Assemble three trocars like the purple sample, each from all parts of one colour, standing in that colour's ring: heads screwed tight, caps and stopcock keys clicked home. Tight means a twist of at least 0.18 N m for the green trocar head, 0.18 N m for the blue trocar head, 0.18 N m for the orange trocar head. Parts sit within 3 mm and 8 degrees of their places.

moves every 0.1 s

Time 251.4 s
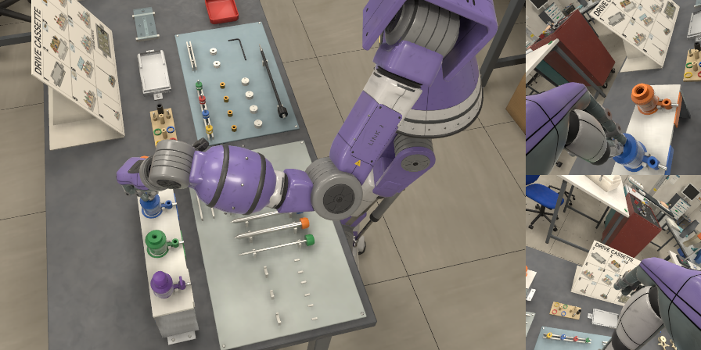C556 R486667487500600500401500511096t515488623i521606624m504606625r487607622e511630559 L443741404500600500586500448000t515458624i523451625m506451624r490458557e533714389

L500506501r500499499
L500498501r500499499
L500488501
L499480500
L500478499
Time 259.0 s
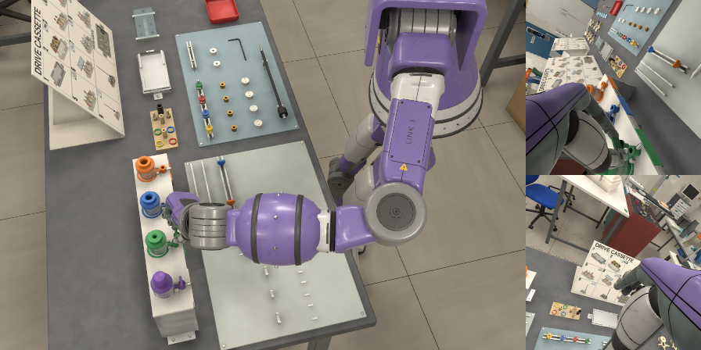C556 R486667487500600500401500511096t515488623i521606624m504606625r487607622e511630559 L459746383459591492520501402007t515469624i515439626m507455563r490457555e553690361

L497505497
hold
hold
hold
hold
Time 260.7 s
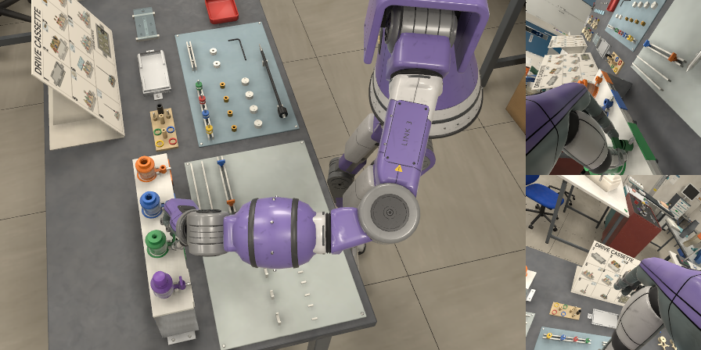C556 R486667487500600500401500511096t515488623i521606624m504606625r487607622e511630559 L458750383459591492520500402007t515469624i515439626m507455563r490457555e551693363

Lt501500500i500501500
Lt500501500i500499500
Lt500501500i500498500
Lt500502500
Lt500503500i500497500
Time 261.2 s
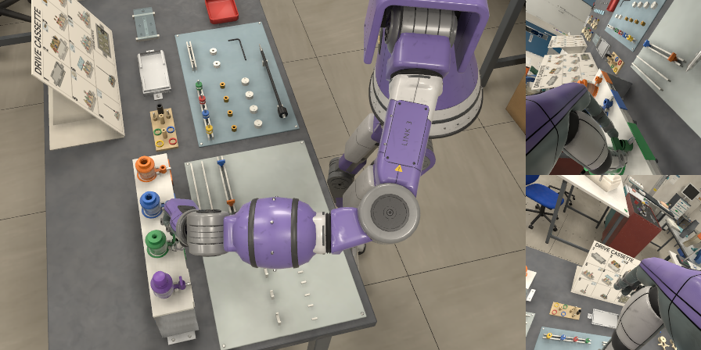C556 R486667487500600500401500511096t515488623i521606624m504606625r487607622e511630559 L458750383459591492520500402010t515471625i515436626m507455563r490457555e551693363

Lt500506500i500494499m500502503r500501504
Lt500503500m500502505r500503506
Li500497500m500501507r500502508
Lm500500506
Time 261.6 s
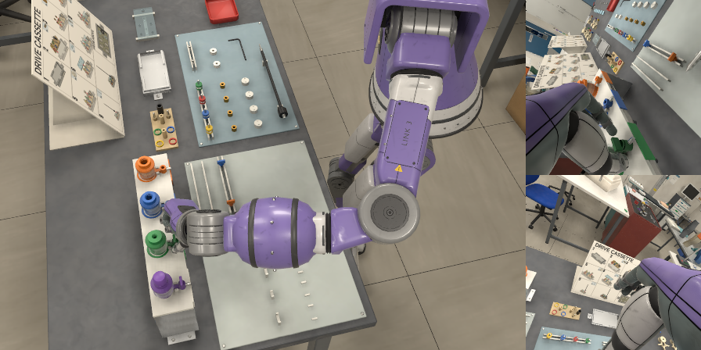C556 R486667487500600500401500511096t515488623i521606624m504606625r487607622e511630559 L458750383459591492520500402017t515475625i515431626m507457568r490460561e551693363

L502493503m500499506r500500504
L506482507m500500502
L515478519m499500502
L528485535r500500501
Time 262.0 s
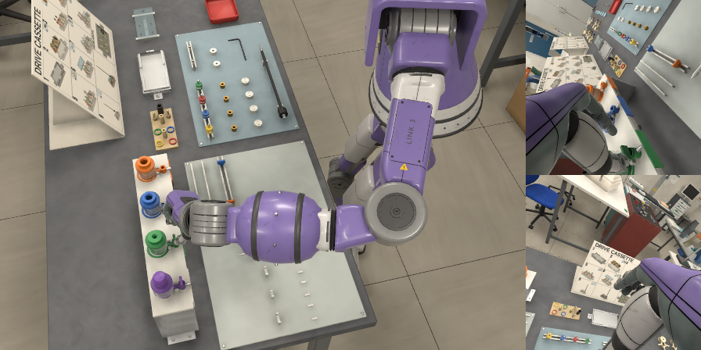C556 R486667487500600500401500511096t515488623i521606624m504606625r487607622e511630559 L460744386459591491521500402017t515475625i515431626m506457573r490460565e554689360

L532497550501497498500
L527506559502492495500
L517512559503484491500e497517508
L508514555506473488500e494542521
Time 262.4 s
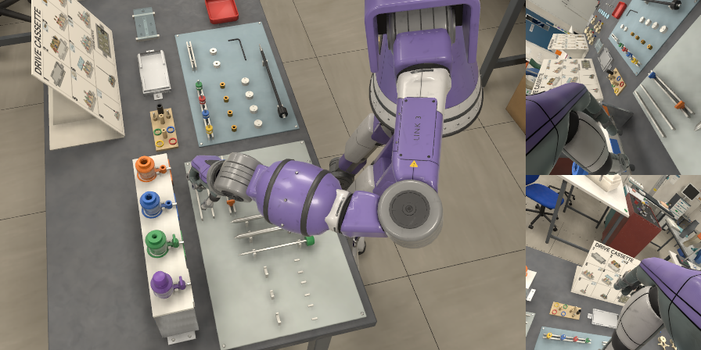C556 R486667487500600500401500511096t515488623i521606624m504606625r487607622e511630559 L471746408466593488531500405016t515475625i515431626m506457574r490460566e558687359

L502515551507465487500e494558533
L500516549507459489500e496564544
L500515549506455493500e498567557
L501516549502454498500e501565571
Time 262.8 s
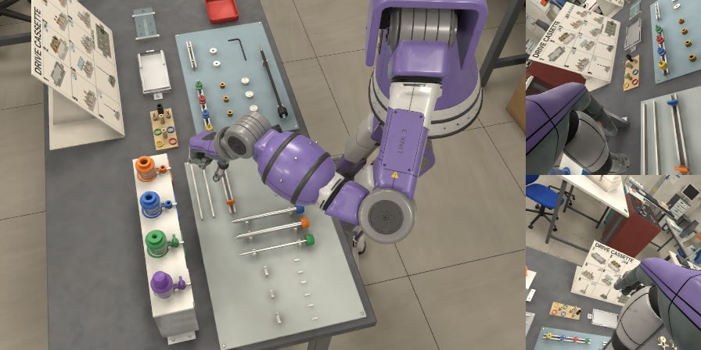C556 R486667487500600500401500511096t515488623i521606624m504606625r487607622e511629559 L472752428488598486576500435016t515475625i515431626m506457574r490460566e556712376

L502517550497453501500e498557581
L501517550492455503500e491544588
L502522550487456503500e485532593
L502531546483460501500
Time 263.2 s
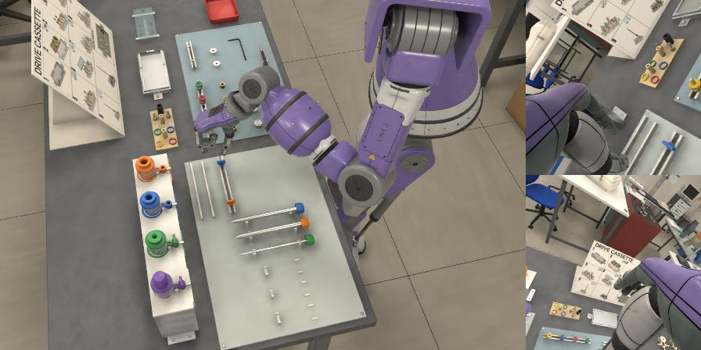C556 R486667487500600500401500511096t515488623i521606624m504606625r487607622e511630559 L473760448499596473600499494016t515475625i516431626m506457574r490460566e553731411

L502536537483469500500
L504538520488482499500
L504531504
L502518496
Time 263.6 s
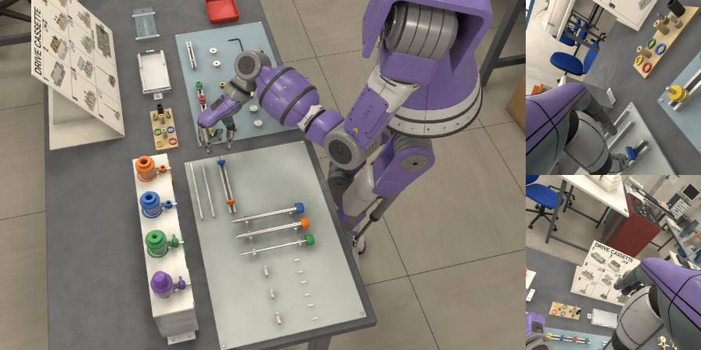C556 R486667487500600500401500511096t515488623i521606624m504606625r487607622e511629559 L474773457510591459597500524016t515475625i515431626m506457574r490460566e549733431

hold
hold
hold
hold
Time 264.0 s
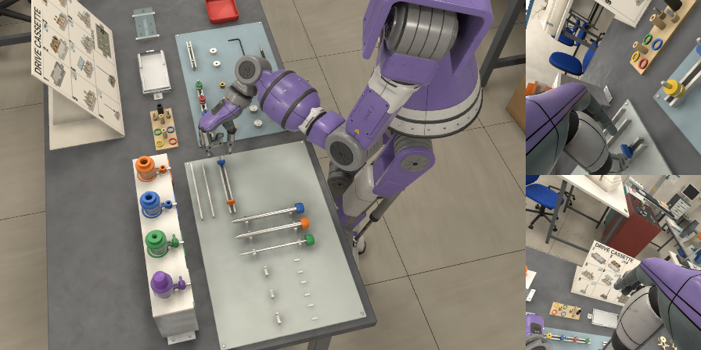C556 R486667487500600500401500511096t515488623i521606624m504606625r487607622e511629559 L474775457510591459597500523016t515475625i515431626m506457574r490460566e549733431

hold
L501506497
L502512495500499500500
L503515494
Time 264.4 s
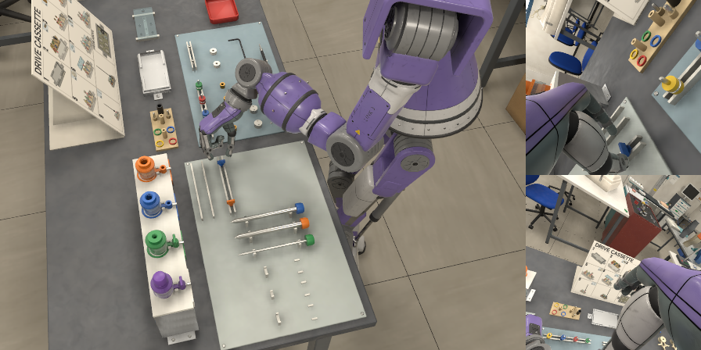C556 R486667487500600500401500511096t515488623i521606624m504606625r487607622e511630559 L475777456510591459597500524016t515475625i515431626m506457574r490460566e550733430

L503513494
L502508496
hold
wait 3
Lt500494500i500507500
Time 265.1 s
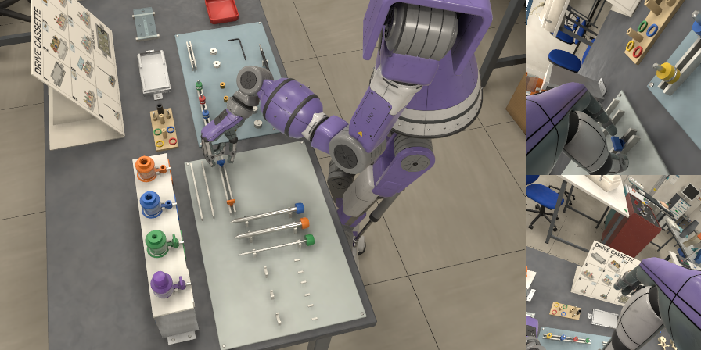C556 R486667487500600500401500511096t515488623i521606624m504606625r487607622e511629559 L476780454510591459597500524016t515475625i515431626m506457574r490460566e551734429

hold
Lt500494500i500508500
Lt500495500i501508500
Lt500499500i500504499
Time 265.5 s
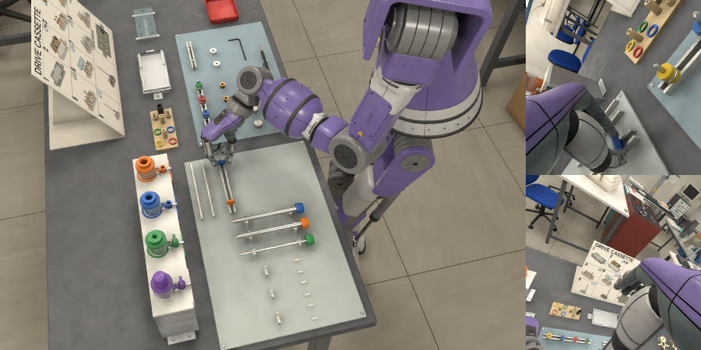C556 R486667487500600500401500511096t515488623i521606624m504606625r487607622e511629559 L476780454510591459597500524007t515469625i516437627m506457574r490460566e551734429

Lt500495498i501508497r500500499
Lt500490497i501511496m501500497r500500497
Lt501489496i502512496
L500495500m500500497r500500497
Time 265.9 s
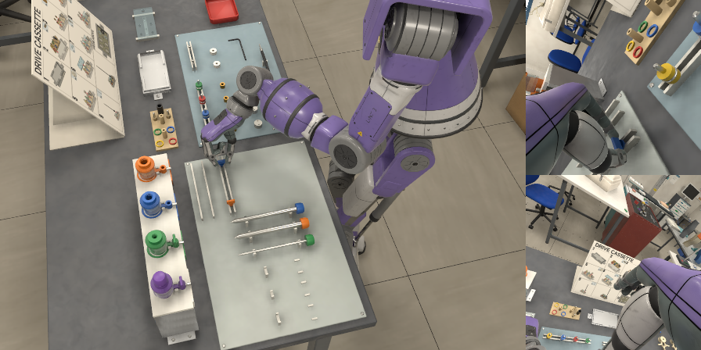C556 R486667487500600500401500511096t515488623i521606624m504606625r487607622e511630559 L475780454510591459597500524007t515469624i515438626m506457572r490460564e551734429

L500485500t501490497m500500497r500500497
L498470495m500500497
L496456487m500500497r500500497e491498489
L492452475503505500500
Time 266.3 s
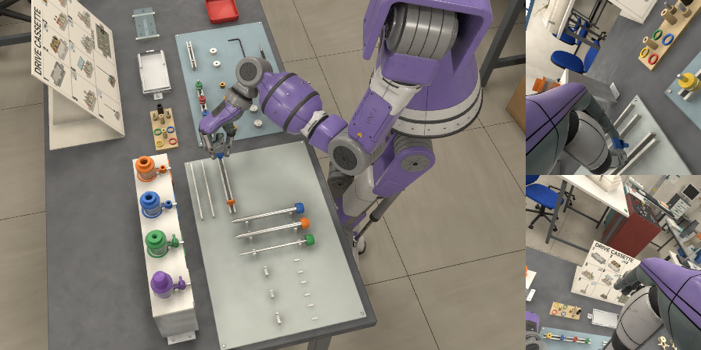C556 R486667487500600500401500511096t515488623i521606624m504606625r487607622e511630559 L475769452510591459597501524006t515469624i516439626m507457568r490460560e550733427

L490458465508514500500m500500497r500499497
L490465460512525500500
L490471461515534500500
L490475464514540499500m500499498r500499499
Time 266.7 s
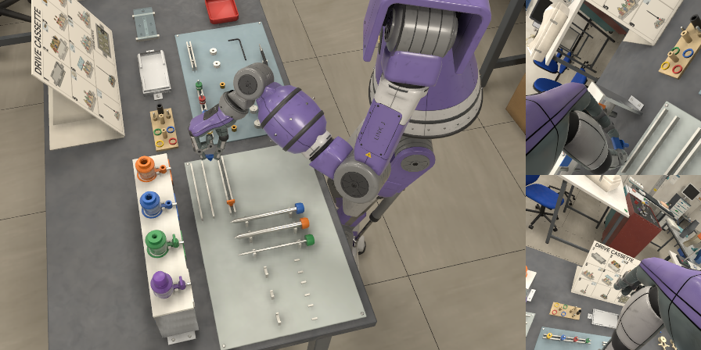C556 R486667487500600500401500511096t515488623i521606624m504606625r487607622e511630559 L470754438499596472600499493006t515469624i516439626m507456565r490459557e552729405

L490478466510544498500
L489480468505545498500
L487483468501545500500m500499498r500499499
L484485467498544504500
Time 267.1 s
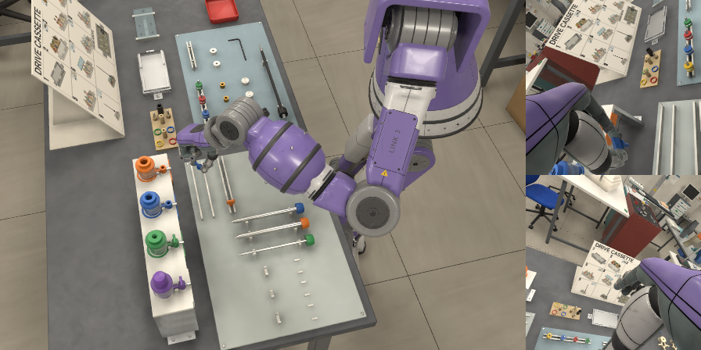C556 R486667487500600500401500511096t515488623i521606624m504606625r487607622e511630559 L467747427489598484581499441007t515469624i516439626m507455564r490458557e551712378

L482489466495543508500
L478494465494540512500e491472481
L476500465494535515500e492486492
L479506471496524512500
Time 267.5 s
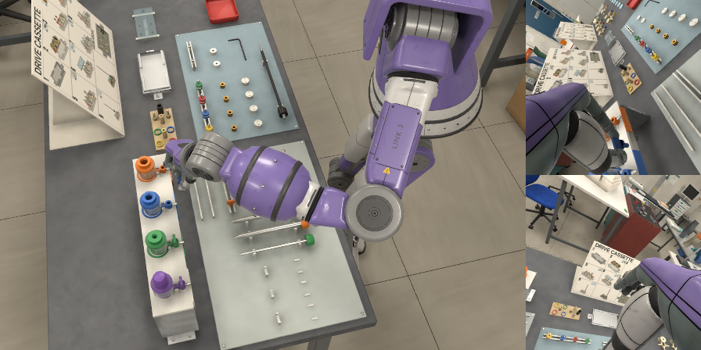C556 R486667487500600500401500511096t515488623i521606624m504606625r487607622e511629559 L457743412465593489530500405007t515469624i516439626m507455562r490457556e547700368

L484510478498512507500
L491509489
hold
hold
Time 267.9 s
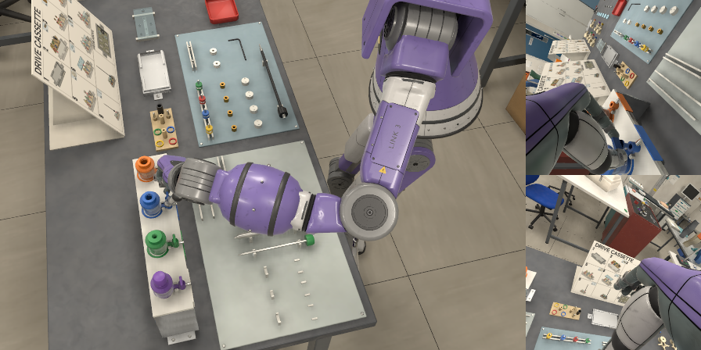C556 R486667487500600500401500511096t515488623i521606624m504606625r487607622e511630559 L452746406459591492519500402007t515469624i516439626m507455562r490457556e545701369

hold
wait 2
L499501499
L498502499
L498504500500501500500
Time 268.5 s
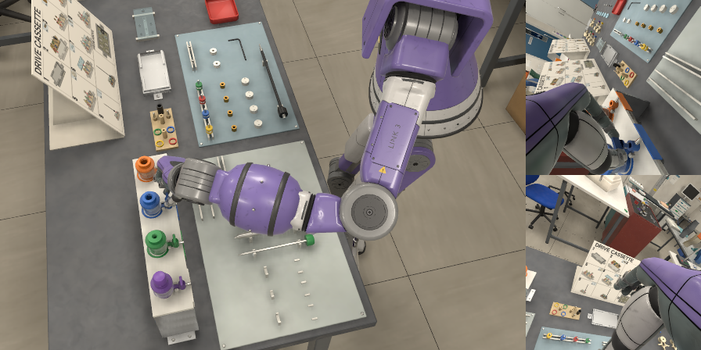C556 R486667487500600500401500511096t515488623i521606624m504606625r487607622e511630559 L452746406459591492520500402007t515469624i516439626m507455562r490457556e545701370

L499506501
L500508501
L500509500
hold
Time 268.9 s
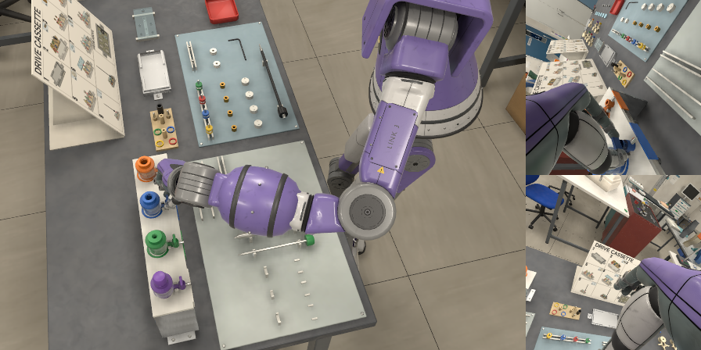C556 R486667487500600500401500511096t515488623i521606624m504606625r487607622e511630559 L452749406459591492519500402007t515469624i516439626m507455562r490457556e545702371

L500502500
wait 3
Lt501495499i501505499
Lt501500500i500501500
Lt500501500i500499500
Lt500502500i500499500
Lt500502500i500498500
